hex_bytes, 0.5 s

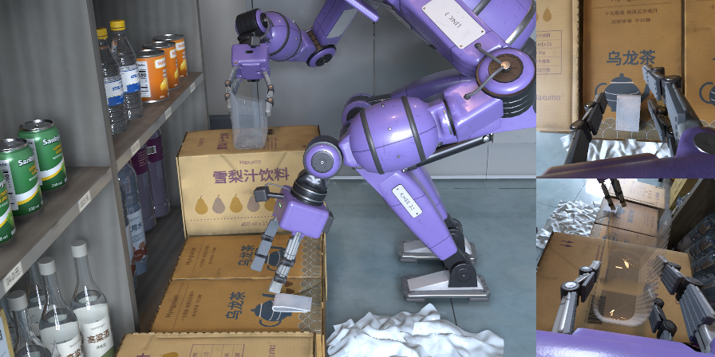R -68 438 1592, -5 69 -72, -100 0 7, 73. L -24 641 1144, -41 91 -5, -13 0 99, 61. Camera 916, -2 36 93, 100 6 0

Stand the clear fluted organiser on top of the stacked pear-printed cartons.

7FC80080680080080020B7D38059117FE5127FC84F
